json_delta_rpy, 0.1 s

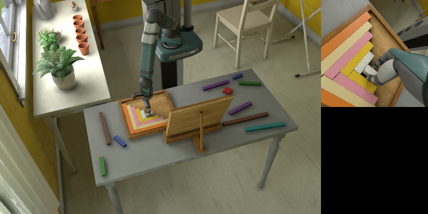R 406 -307 798, 54 -2 -84, -83 12 -54, 11, tips 15 28 124, 16 63 126, 7 45 64. Base. Camera 1689 -665 2216, -66 22 -72, 37 93 -5

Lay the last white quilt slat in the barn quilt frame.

{"arm": {"position": {"x": 0.0, "y": 0.1, "z": 0.5}, "rotation": {"roll": 0.0, "pitch": 0.0, "yaw": 0.7}, "grip": 0.00, "thumb": {"thumb_x": -1.0, "thumb_y": -3.1, "thumb_z": 0.6}, "index": {"index_x": -0.4, "index_y": 2.6, "index_z": 0.7}}}
